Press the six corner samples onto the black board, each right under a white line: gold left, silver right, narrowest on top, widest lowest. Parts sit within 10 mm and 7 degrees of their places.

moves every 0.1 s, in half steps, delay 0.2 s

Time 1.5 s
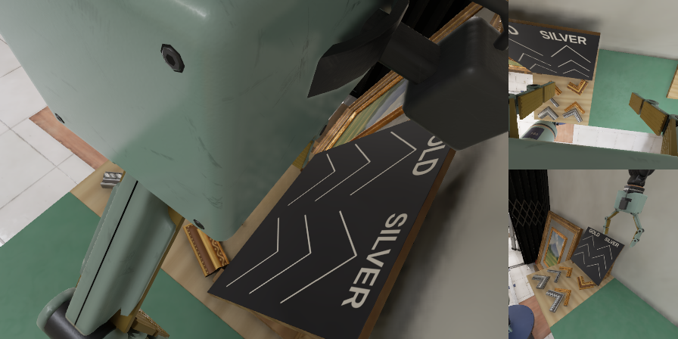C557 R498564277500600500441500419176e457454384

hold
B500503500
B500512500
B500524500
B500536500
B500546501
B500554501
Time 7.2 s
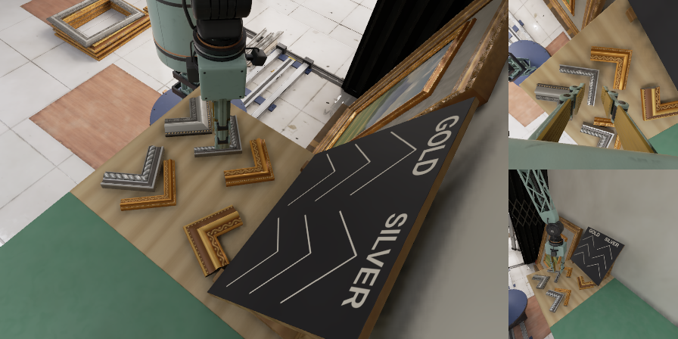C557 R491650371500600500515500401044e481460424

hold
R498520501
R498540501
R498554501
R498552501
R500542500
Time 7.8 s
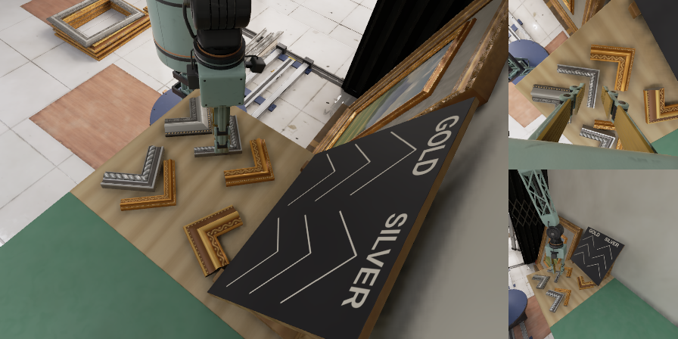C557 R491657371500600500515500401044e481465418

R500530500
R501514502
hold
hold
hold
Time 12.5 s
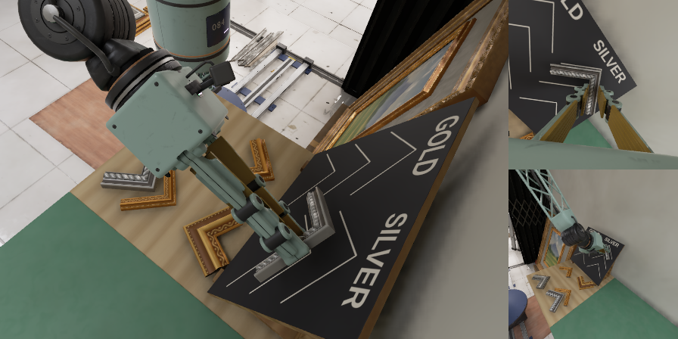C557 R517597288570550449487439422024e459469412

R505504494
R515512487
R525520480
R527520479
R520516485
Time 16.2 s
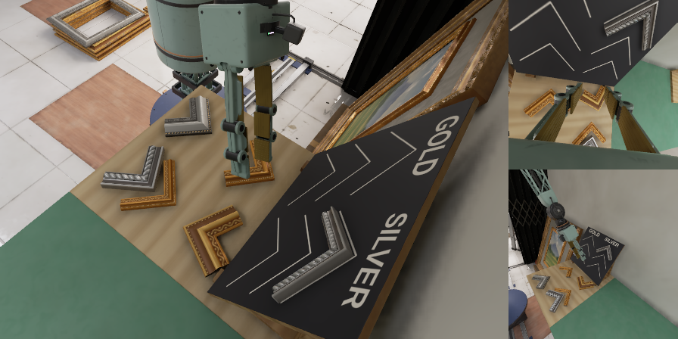C557 R508620336508589456436470429059e484449440

R519564565534542495500
R519562561534544494500
R519560559534546494500
R519560559532544494500
R519560555528540495500
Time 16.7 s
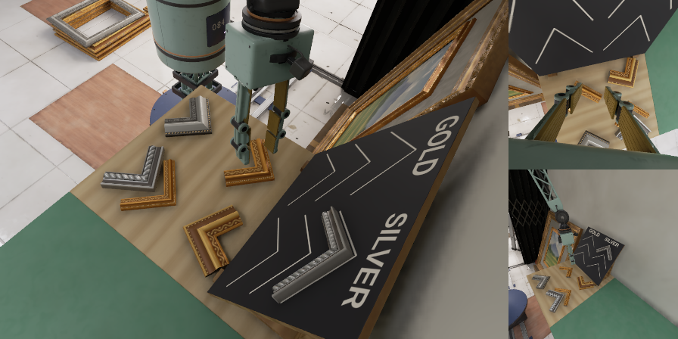C557 R512636353500598481412491454059e492457431

R517552547520530498500
R515538535512518498500
R510524524
hold
hold
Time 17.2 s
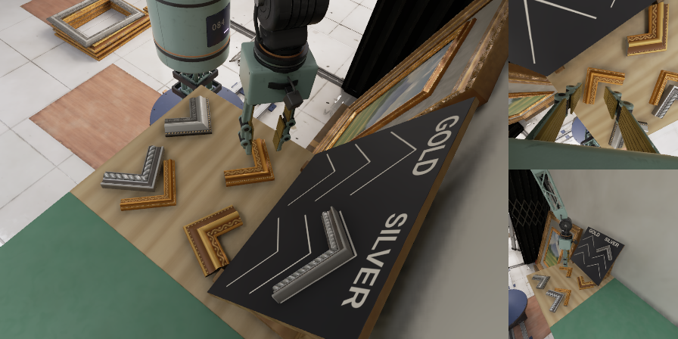C557 R517649365499600499402499480059e497464424

R499500498502500499500
hold
hold
R501512502
R501532502
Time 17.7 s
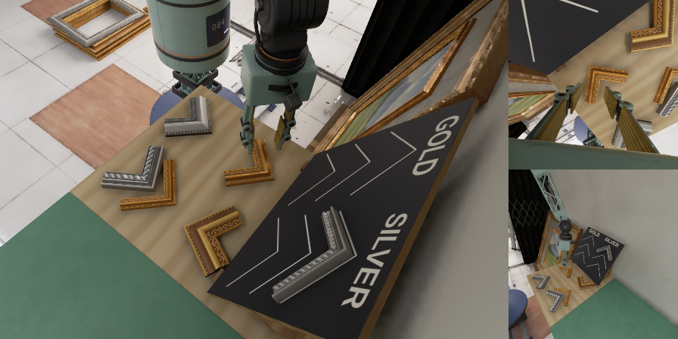C557 R517650366500600500402500479059e497464423

R500548500
R500554500
R500546500
R500534500
R500518500
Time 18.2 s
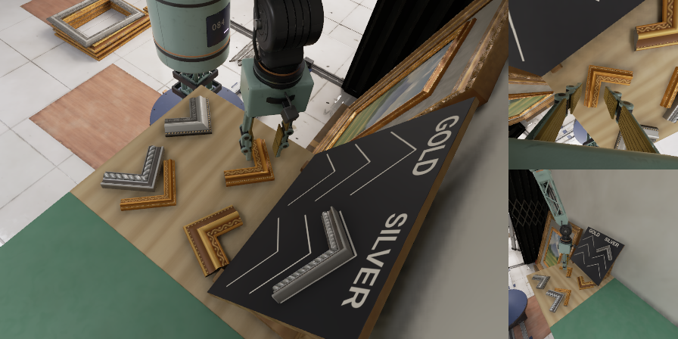C557 R517661366499600500402500479059e499471416

hold
hold
hold
R500500500
hold
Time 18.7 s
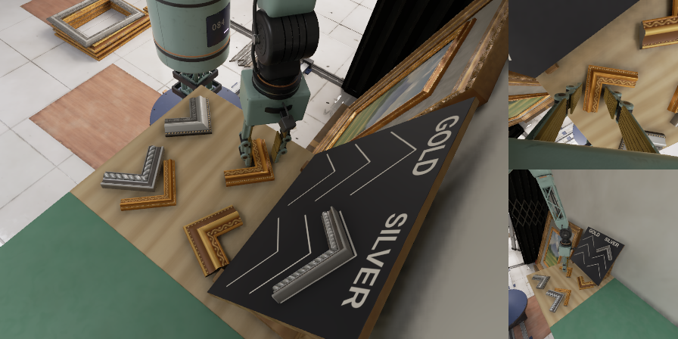C557 R517664366500600500402500479059e500473414

R500500500500502500460
R500500500500502500460
R500500500500500500460
hold
R500500500500500500460
R500500500500500500461
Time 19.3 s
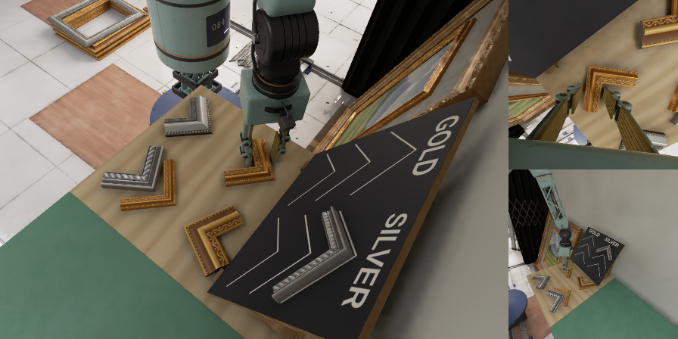C557 R517664366500600500402500480042e500473414

R498494501
R495476504
R490456507496498499500
R488440510487494498500
R490432507476488497500
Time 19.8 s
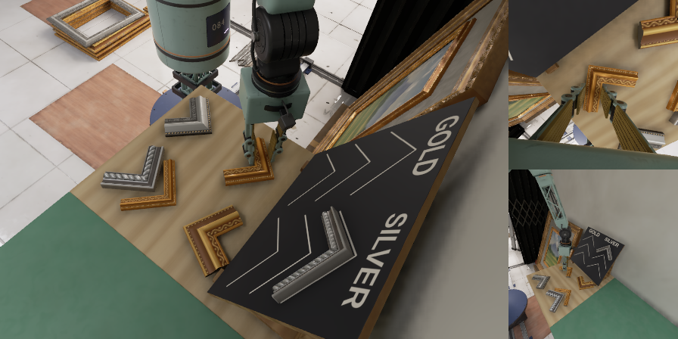C557 R516660366500600499402500480039e498469418

R495428506471486494500
R501430502468488493500
R508434498472490490500
R511438496472492486500
R516440491473494481500
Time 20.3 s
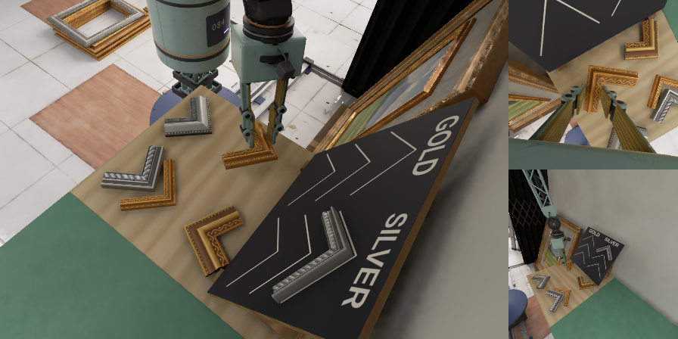C557 R515642368507597475405499470039e491452438

R526440490474496477500
R533442485476498472500
R536446480482500468500
R541454477485500465500
R545462475488500462500
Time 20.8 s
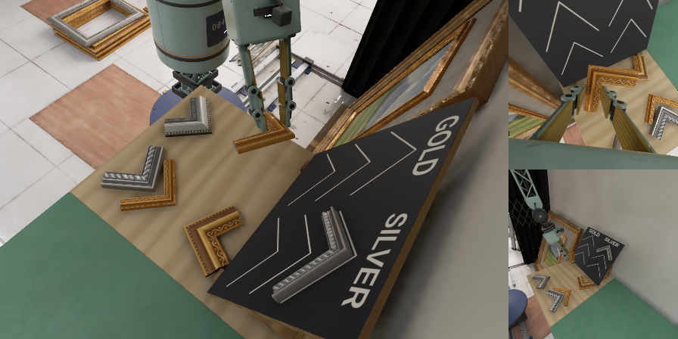C557 R521626364526585454406510466039e484445448

R546470473490500461500
R547478470492498461500
R547488469496498461500
R546496467498498459500
R545504469500498460500
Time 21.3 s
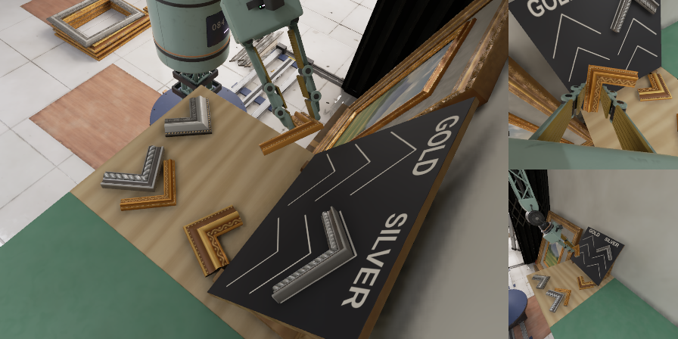C557 R533616358550568447414536465039e481449441

R541510470501496464500
R536514474500496473500
R530518476501498483500
R518514484500500492500
hold
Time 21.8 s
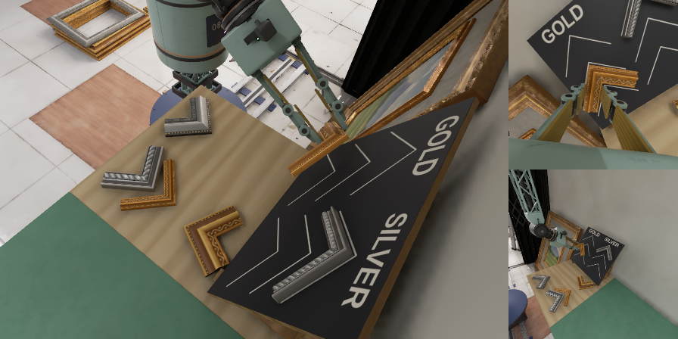C557 R544618350568552449428559464039e481461423

hold
hold
hold
hold
hold
R499502498
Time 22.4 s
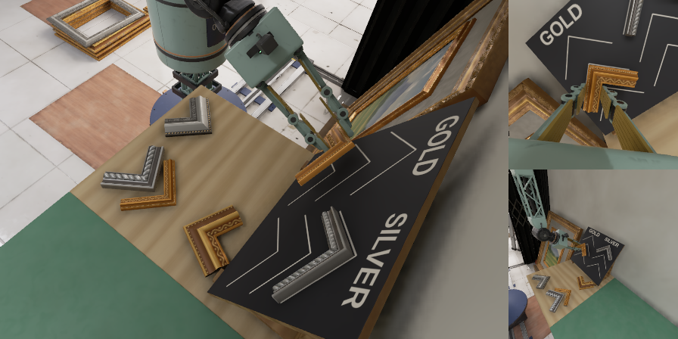C557 R546619349570550449429561464039e481462421

hold
hold
hold
R513508489
R526516481
R529520480
